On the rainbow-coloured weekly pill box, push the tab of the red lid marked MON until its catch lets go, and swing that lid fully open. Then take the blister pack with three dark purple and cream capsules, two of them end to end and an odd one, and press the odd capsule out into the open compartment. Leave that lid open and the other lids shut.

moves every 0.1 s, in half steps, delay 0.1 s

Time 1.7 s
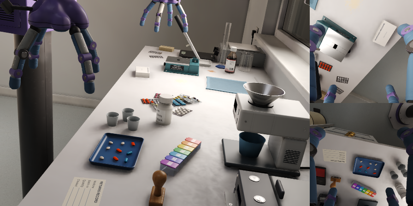C520 R449555446500600500564500577195t500390679i609500679m500609679r391500679 L515555671500600500469500405195t500610679i610500679m500390679r390500679

hold
Ri503500499r497500499
Ri513500494r487500494
Ri523500489r477500489
Ri526500486r474500486
Ri522500486r478500486
Ri515500488r485500488
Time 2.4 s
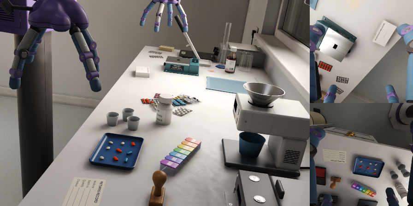C520 R449555446500600500564500577195t500390679i634500667m500609679r366500667 L515555671500600500469500405195t500610679i610500679m500390679r390500679

Ri509500492r491500492
hold
Rt500501500m500499500
R515494490503504492500t500512500m500488500
R537482474509508479500
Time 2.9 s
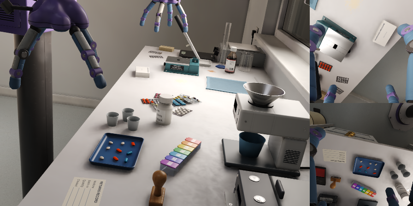C520 R449555446501600500564499577195t500391679i646500657m500608679r354500657 L515555671500600500469500405195t500610679i610500679m500390679r390500679

R551476460513512469500t500511500m500489500
R555476459515514466500t500506499m500490499
R555478459515514466500t500505500m500489500
R554480461512512465500t500505500m500489500
R553486460512512465500t500507500m500488500
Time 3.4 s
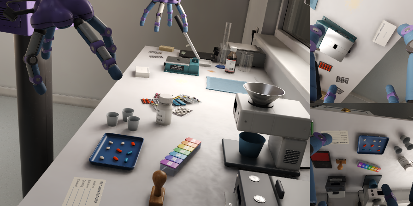C520 R463549436528595510569473567162t500407679i646500657m500589679r354500657 L515555671500600500469500405195t500610679i610500679m500390679r390500679

R554492457514512464500t500508500m500489500
R552502458514512464500t500508500m500489500
R550512463516510464500t500508500m500488500
R545524467518508465500t500508500m500488500
R540534471519508467500t500508500m500488500
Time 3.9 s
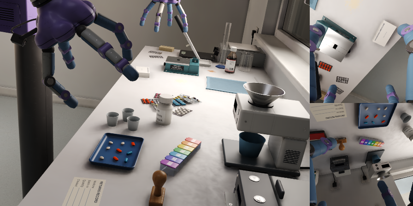C520 R477549426558580518561443555133t500419679i646500657m500572679r354500657 L515555671500600500469500405195t500610679i610500679m500390679r390500679

R535540473519508467500t500508500m500488500
R531544470519510467500t500508500m500488500
R528544474515510468500t500511500m500488500
R523542478514512471500t500512500m500489500
R520540481512514471500t500512500m500494500
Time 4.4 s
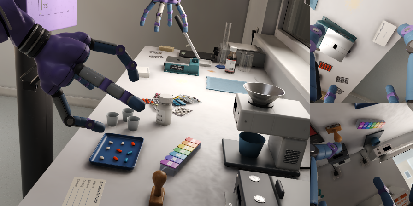C520 R486558419579556524545420540102t500433679i646500657m500554679r354500657 L515555671500600500469500405195t500610679i610500679m500390679r390500679

R519540482510516472500t500512500m500496500
R517538484510518470500t500512500
R516538487510522470500t500504499i499500501m500492498r501500501
R516538487510524472500t500511496i496500504m500480493r504500504
R514538488511526474500t500502500i501500500m500501500r499500500
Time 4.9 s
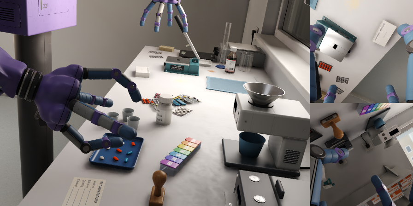C520 R491568415594531514527407526077t500448678i645500658m500546678r355500658 L515555671500600500469500405195t500610679i610500679m500390679r390500679

R513532488512528476500i501500499r499500499
R511528485510532481500
R512522482508534488500
R514514481506534500500
R514508488501532508500
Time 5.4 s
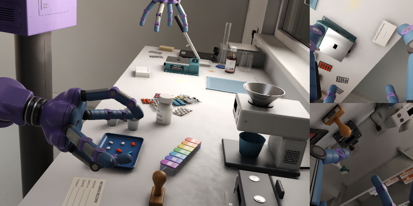C520 R495575409598515489516402511078t500451679i646500657m500548679r354500657 L515555671500600500469500405195t500610679i610500679m500390679r390500679

R513506501496526512500
R510500509493520509500
R508494510492518507500
R505496517493518509500
R506498532497522510500
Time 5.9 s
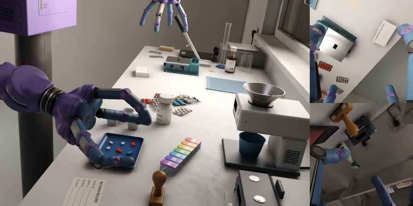C520 R497575409592522468527404511078t500451679i646500657m500548679r354500657 L515555671500600500469500405195t500610679i610500679m500390679r390500679

R509498544502526510500
R513498553509528512500
R517500558514526514500
R520500556517522515500
R526500554517518517500
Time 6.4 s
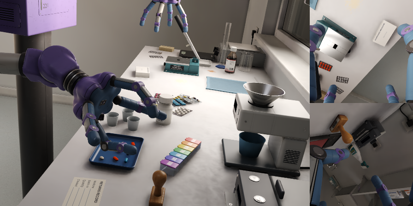C520 R501575423578536449539408495078t500451679i646500657m500548679r354500657 L515555671500600500469500405195t500610679i610500679m500390679r390500679

R528502554519514520500
R532504554520512522500
R534504553520512524500
R537506554521512526500
R537508554523510530500
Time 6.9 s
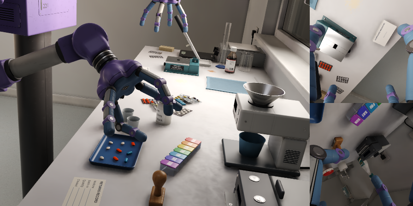C520 R509577437563560451555421474078t500451679i646500657m500548679r354500657 L515555671500600500469500405195t500610679i610500679m500390679r390500679

R537510556523510530500
R539512555523510532500
R539514555522512532500
R539516555520512533500
R539518555520510533500
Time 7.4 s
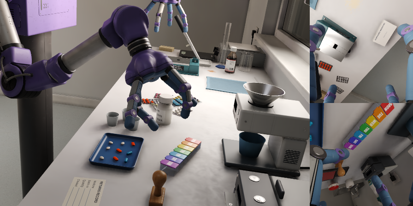C520 R517580452542581460569442457078t500451679i646500657m500548679r354500657 L515555671500600501469500405195t500610679i610500679m500390679r390500679

R540518557520510533500
R539518560518510534500
R538518562518510534500
R537520561518508534500
R536520563518508534500
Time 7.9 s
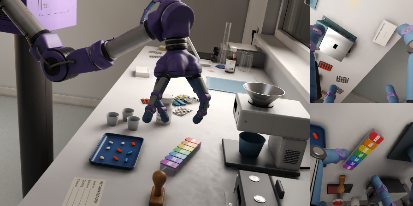C520 R527586468512596473578474443078t500451679i646500657m500548679r354500657 L515555671500600500469500405195t500610679i610500679m500390679r390500679

R529516555513508527500
R514508531508504514500
R503504507
hold
R500502500500500500500
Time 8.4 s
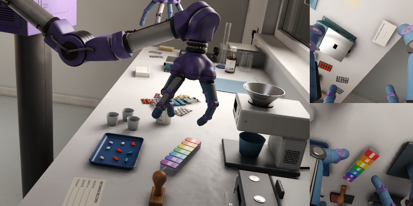C520 R531588477496598481578492438078t500451679i646500657m500548679r354500657 L515555671500600500469500405195t500610679i610500679m500390679r390500679

hold
R502502499
R515520494
R529546486
R533558485
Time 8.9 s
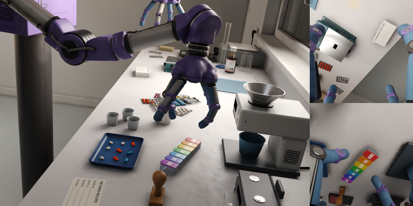C520 R533592476495598481578492438078t500451679i646500657m500548679r354500657 L515555671500600500469500405195t500610679i610500679m500390679r390500679

R527554487
R516534491
R507514495
hold
hold
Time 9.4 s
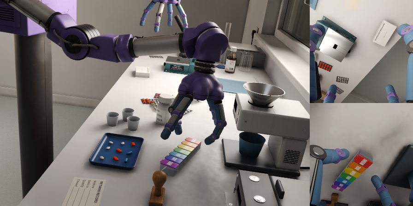C520 R538601474495598481578492438078t500451679i646500657m500548679r354500657 L515555671500600500469500405195t500610679i610500679m500390679r390500679

hold
R500514500t500509500m500491500
R500526500t500512500m500488500
R500530500t500512500m500488500
R500524500t500512500m500488500
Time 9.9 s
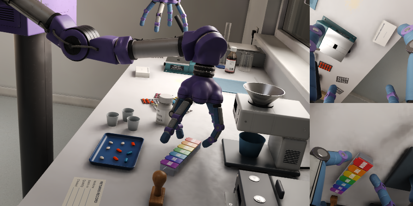C520 R538604474495598481578492438061t500460679i646500657m500540679r354500657 L515555671500600500469500405195t500610679i610500679m500390679r390500679

R500514500t500512500m500488500
Rt500512500m500488500
Rt500503499m500495498
R500500500t500512493i496500504m500481490r504500504
Rt500522486i493500506m500467479r507500506
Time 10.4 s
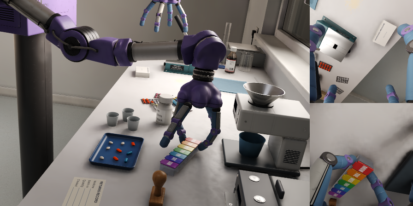C520 R538607474496598481578492438038t500471679i645500658m500529679r355500658 L515555671500600500469500405195t500610679i610500679m500390679r390500679

Rt500527483i492500506m500461474r508500506
Ri492500506m500462475r508500506
Rt500526485i492500506m500461475r508500506
Ri492500505r508500505
Ri492500505m501461475r508500505
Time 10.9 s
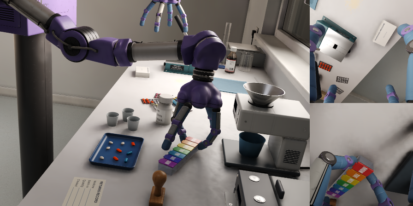C520 R538607474496598481578492438036t500473677i636500665m499529678r366500667 L515555671500600500469500405195t500610679i610500679m500390679r390500679

Ri492500505r508500505
Ri492500505r508500505
Ri492500505r508500505
Ri492500505r509500504
hold
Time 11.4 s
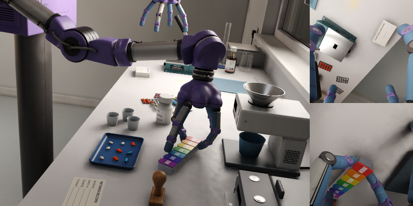C520 R538607474497598482578492438036t500473677i630500669m499528678r379500675 L515555671500600500469500405195t500610679i610500679m500390679r390500679

Ri508500494r506500502
Ri513500490r514500505
Ri514500489r515500505
Ri513500489r513500504
Ri502500498r511500503
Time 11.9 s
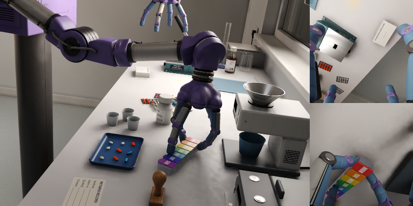C520 R538607474496598481578492438036t500473677i642500660m499528678r394500680 L515555671500600500469500405195t500610679i610500679m500390679r390500679

Ri497500503r514500503
Ri494500506r517500504
Ri495500504r518500504
hold
Rr506500500
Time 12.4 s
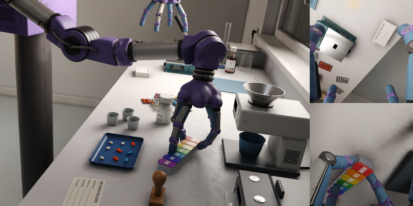C520 R538606474495598480578492438036t500473678i639500662m499528678r402500682 L515555671500600500469500405195t500610679i610500679m500390679r390500679

Rr504500500
Rr503500500
hold
hold
R500504500509500496500r503500500
R501506497516500498500
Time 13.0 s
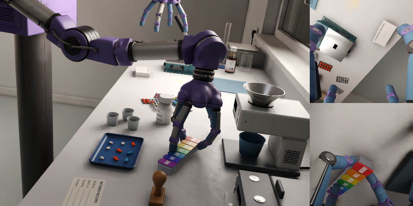C520 R538606474495598481578492438036t500473678i639500663m499528678r402500681 L515555671500600500469500405195t500610679i610500679m500390679r390500679

R501510497521500498500
R502514499523502499500r508500502
R500516500526502500500m501463476r512500503
R500518500528502500500r516500504
R500520500527502498500m501464478r518500505
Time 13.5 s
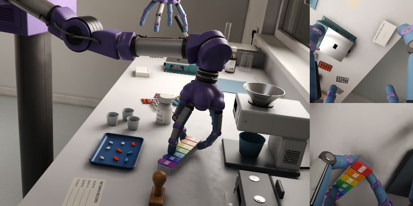C520 R538606473491599492578502437036t500471679i639500663m499526677r395500678 L515555671500600500469500405195t500610679i610500679m500390679r390500679

R500520500528502495500m500465478r521500505
hold
hold
hold
hold
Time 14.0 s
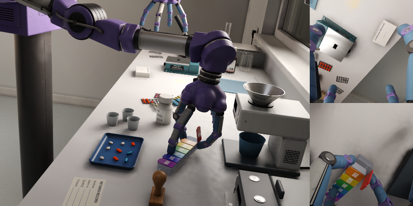C520 R538605473489599496578506437035t500471679i639500663m500526677r394500677 L515555671500600500469500405195t500610679i610500679m500390679r390500679

hold
hold
R500520504508500493500t500515493m500481491r510500503
R500516506495500493500t500499500m500499500r500500501
R500510506493500492500t500498500m500502500r499500500
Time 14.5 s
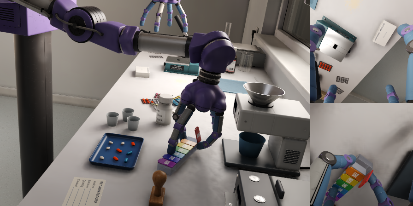C520 R538607474489599491578503438037t500470680i639500663m500526677r395500678 L515555671500600500469500405195t500610679i610500679m500390679r390500679

R501498502494500491500t500497500m500503500r499500500
R500492500496500489500t500498499
R500490500496498484500r498500499
R499482496497496477500i504500498m500503500r484500494
R499474492497494471500
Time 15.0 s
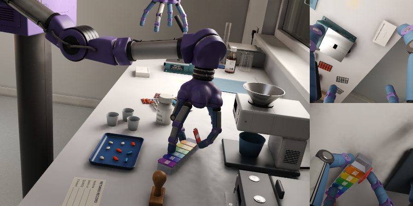C520 R538605474499599486578492439044t500466679i639500662m500530677r393500677 L515555671500600500469500405195t500610679i610500679m500390679r390500679

R503474490498492468500m500501501
R506476489498492468500i501500499m500501501r487500495
R513478488498492468500i502500498m500501501r484500492
R514482488497492467500r481500489
R516484485496492467500i503500498r489500493
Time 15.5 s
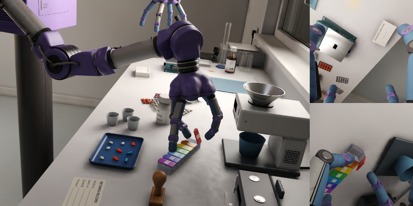C520 R541598471528595484577468445046t500466679i644500659m500532678r368500667 L515555671500600500469500405195t500610679i610500679m500390679r390500679

R516486485496494467500r492500494
R519486484497496467500m500501500r494500495
R521490483498496468500
R524492480497498471500
R522494480499500475500
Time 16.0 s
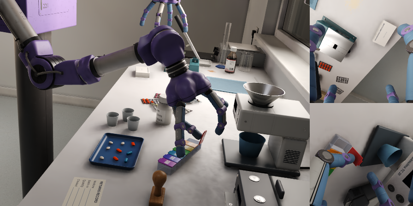C520 R547594467555582483566445449047t500466679i646500658m500533679r355500658 L515555671500600500469500405195t500610679i610500679m500390679r390500679

R514498486498502484500
R502496495500500494500
R488486513502498510500
R474472527504496522500
R470468542506496530500
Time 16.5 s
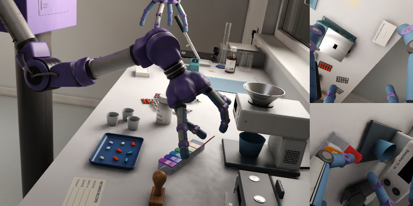C520 R548592466559579484564442449047t500466679i646500658m500533679r355500658 L515555671500600500469500405195t500610679i610500679m500390679r390500679

R469472547505496535500
R471476550505496535500
R472478548506496532500
R482486531504498522500
hold
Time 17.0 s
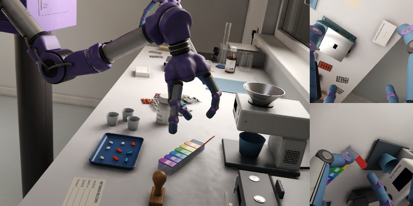C520 R539585478536593489578463450047t500466679i646500658m500533679r355500658 L515555671500600500469500405195t500610679i610500679m500390679r390500679

hold
hold
hold
R507486538501490514500
R513474575504484526500
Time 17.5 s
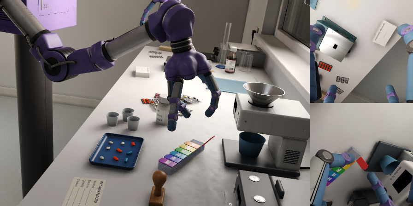C520 R539585479533594490580467450047t500466679i646500658m500533679r355500658 L515555671500600500469500405195t500610679i610500679m500390679r390500679

R519468596503480529500r499500500
R518474594503480529500
R516480582501474523500
R515486569500468515500
R512494562502466510500
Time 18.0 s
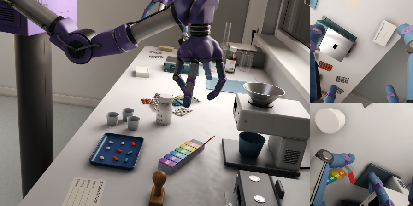C520 R542579502512599496594488468047t500466679i646500658m500533679r354500657 L515555671500600500469500405195t500610679i610500679m500390679r390500679

R512496562502466510500
R513496564502464510500
R513496564501464508500
R513496564501466508500
R511498560501468508500
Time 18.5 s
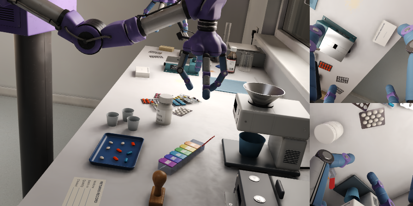C520 R545578519503600500600497500047t500466679i646500658m500533679r354500658 L515555671500600500469500405195t500610679i610500679m500390679r390500679

R509498538500480506500
hold
hold
hold
hold
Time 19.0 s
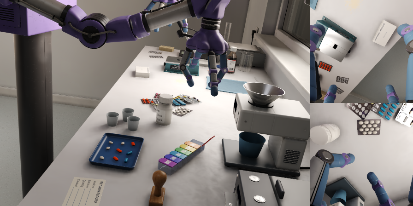C520 R547577526500600500599500512047t500466679i646500658m500533679r354500658 L515555671500600500469500405195t500610679i610500679m500390679r390500679

R500500500t500497501m500504501
Rt500479506m500522506
Rt500452506m500549506
Rt500439501m500565500
Rt500449495m500556495
Rt500469493m500534493
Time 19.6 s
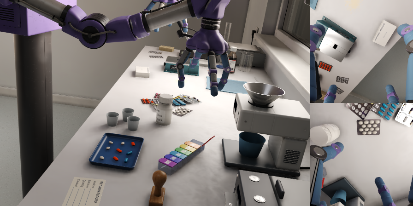C520 R547577526500600500599500512156t500412685i646500658m500587685r354500658 L515555671500600500469500405195t500610679i610500679m500390679r390500679

Rt500484496
Rt500493498
Rt500497499
hold
R501502504500492500500t500516500m500488500
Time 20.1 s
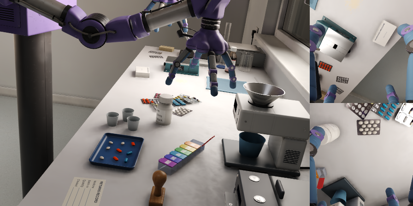C520 R547577526500600500599500512195t500389679i646500658m500610679r354500658 L515555671500600500469500405195t500610679i610500679m500390679r390500679

R504504509500478500500t500514500
R506504515500466500500t500511500m500489500
R506504515500462500500t500506500m500489500
R504504516500464500500t500505500m500489500
R505506517500464500500t500505500m500489500
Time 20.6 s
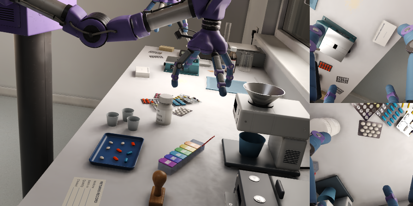C520 R548578528500600500594500533172t500404679i646500658m500595679r354500658 L515555671500600500469500405195t500610679i610500679m500390679r390500679

R507506517500464500500t500506500m500489500
R506506515500464500500t500507500m500496500
R506504515499464498500t500508500m500496500
R506504515499464498500t500508500m500497500
R506506515500464500500t500499500i499500500m500494500r501500501
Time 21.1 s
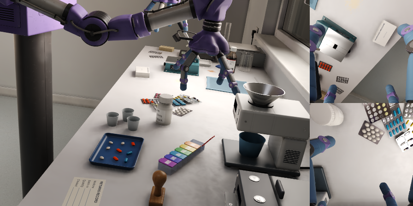C520 R549580532500600500578500563148t500415679i646500658m500583679r354500658 L515555671500600500469500405195t500610679i610500679m500390679r390500679

R506508515500464500500t500509500i496500503m500479499r504500503
R506508515500464500500t500502500i501500499m500499500r500501500
R506508515502464499500t500501500i502500499m500501500r499500499
R505508513500464500500t500499499m500510500
R505510513500466500500r499500499
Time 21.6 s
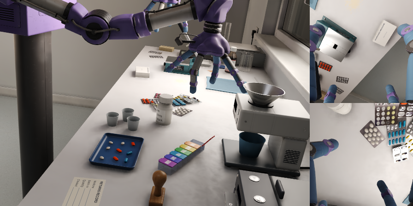C520 R551582536500600500552500585134t500421679i646500658m500574679r355500658 L515555671500600500469500405195t500610679i610500679m500390679r390500679

R508510514500466500500
R508514514502464499500
R507514517502464499500
R507516517502464499500
R509516516502464499500
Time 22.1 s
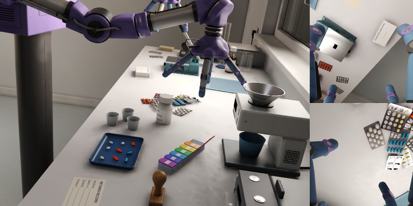C520 R553585541499600501518499598138t500421678i646500658m500579679r354500657 L515555671500600500469500405195t500610679i610500679m500390679r390500679

R508518514502464499500
R508518514502464499500
R509518516502464499500
R508518514502464499500
R506520515502464499500
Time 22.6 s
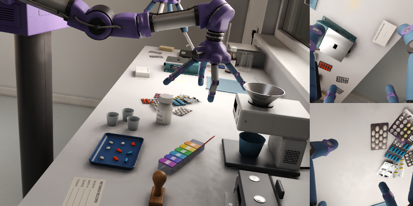C520 R555590544499600502487498599138t500421678i646500658m500579679r354500657 L515555671500600500469500405195t500610679i610500679m500390679r390500679

R508520514502464499500
R508518514501464497500
R506514510501474497500
R502508506500488500500
hold
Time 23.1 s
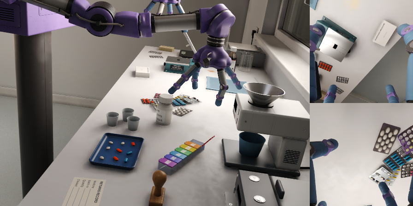C520 R556594548499600503457496590138t500421678i646500658m500579679r354500657 L515555671500600500469500405195t500610679i610500679m500390679r390500679

hold
hold
R496524506499502498500
R492548512497502497500
R491556514495502498500
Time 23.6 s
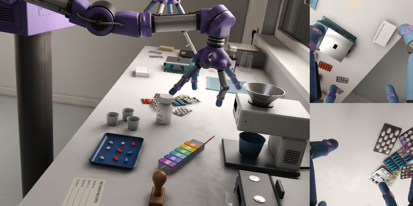C520 R556598549499600503457497590138t500421678i646500658m500579679r354500657 L515555671500600500469500405195t500610679i610500679m500390679r390500679

R496544510
R498534505
R499526503
R500520500
R500516500
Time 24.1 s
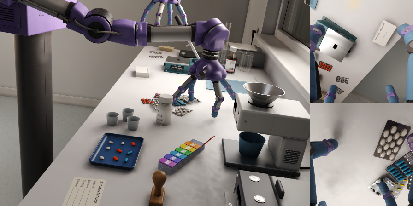C520 R555607551500600501457499590138t500421678i646500658m500579679r354500657 L515555671500600500469500405195t500610679i610500679m500390679r390500679

R502510495497502499500
R505508491
R508506488496500495500
R511506485495500493500m499498501
R514504481495500493500
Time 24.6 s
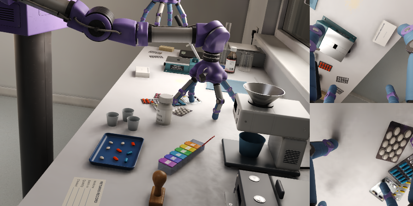C520 R556608549501600501458500591141t500421678i646500658m501582678r354500657 L515555671500600500469500405195t500610679i610500679m500390679r390500679

R516502476493500494500m499497501
R516502476493500492500m499497501
R515500477494500491500m499495501
R509504486
R503504492m499494501
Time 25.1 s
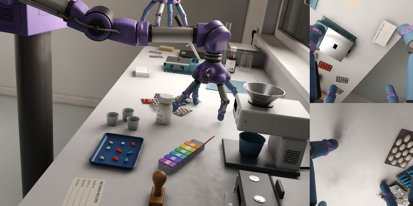C520 R560608544506600498457504590142t500421678i646500658m500583679r354500657 L515555671500600500469500405195t500610679i610500679m500390679r390500679

hold
Rm500494501
Rm500494500
R500496500
R501478502m500494500
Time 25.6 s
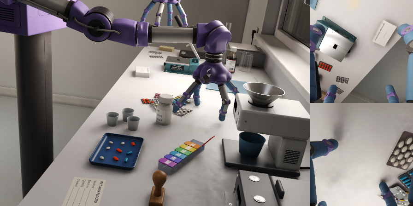C520 R560608543507600498457504590140t500421678i646500658m500580679r354500657 L515555671500600500469500405195t500610679i610500679m500390679r390500679

R500466506496508501500m500499500
R499472509497520503500m500503500
R498484512498528505500
R499490513499530507500
R500492511500524506500
